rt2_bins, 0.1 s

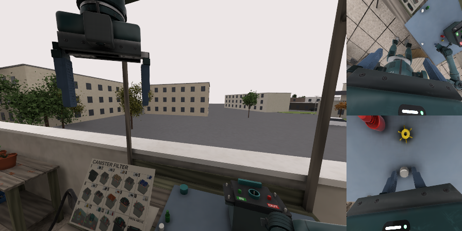R 296 -402 34, 0 0 -100, -34 -94 0, 39. L 352 20 607, 0 0 -100, 0 -100 0, 110. Base. Camera 118 -27 607, 95 -29 -14, -29 -96 0

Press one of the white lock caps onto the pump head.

0 128 128 127 128 128 128 165 128 128 128 128 128 128 0 128 128 128
